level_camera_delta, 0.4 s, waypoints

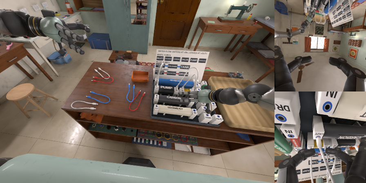R 374 539 404, -14 79 60, -99 -7 -13, 24, tips 0 -21 129, 23 103 129, 0 20 130, -23 102 129. L -188 161 424, 98 18 13, -13 1 99, 42, tips 0 31 129, 23 -102 129, 0 -29 131, -23 -102 129. Base. Head 6 50. Camera 1475, 0 77 63, 100 0 0

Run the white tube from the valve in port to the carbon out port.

R498501500500500500490t500505500i500500501m500494500r500500500 L500500500500500500501t500500501i500500500m500499499r500501500 B500500500
